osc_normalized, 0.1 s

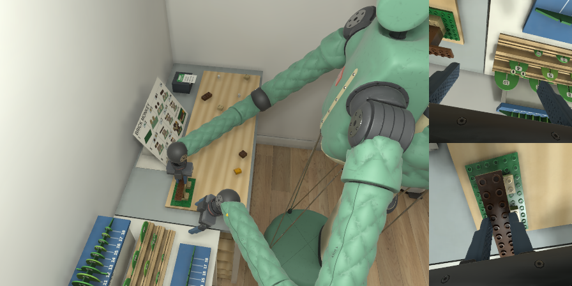R 704 136 873, 0 0 -100, -99 -11 0, 25. L 578 337 951, 61 4 -79, -6 100 0, 110. Base. Camera 358 891 2112, 16 -62 -77, -97 -23 -1

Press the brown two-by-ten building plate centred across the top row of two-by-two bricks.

[0.000, 0.000, 0.000, 0.000, 0.000, 0.000, 1.00, -0.020, -0.125, -0.039, 0.011, -0.103, 0.011, -1.00, 0.000, 0.000, 0.000]
